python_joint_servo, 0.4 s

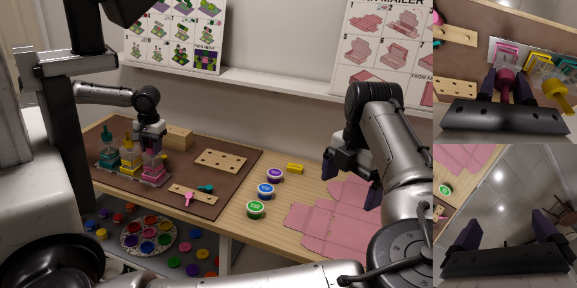R joints 107 36 -93 89 104 -98 54, 560 -187 326, 0 0 -100, 0 -100 0, 94. L joints 59 85 -65 121 85 -86 -107, 380 440 137, 0 0 -100, -60 80 0, 35. Torso joints 346. Base. Camera 70 -513 728, 44 74 -51, 87 -50 1
right.servo_j([1.873, 0.629, -1.615, 1.561, 1.814, -1.707, 0.943])
right.gripper.move(0.094)
left.servo_j([1.023, 1.485, -1.128, 2.118, 1.477, -1.506, -1.868])
left.gripper.move(0.035)
torso.move(0.346)
base.move(0.000, 0.000, 0.000)

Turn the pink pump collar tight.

left.servo_j([1.022, 1.485, -1.127, 2.118, 1.477, -1.506, -1.880])
left.gripper.move(0.048)
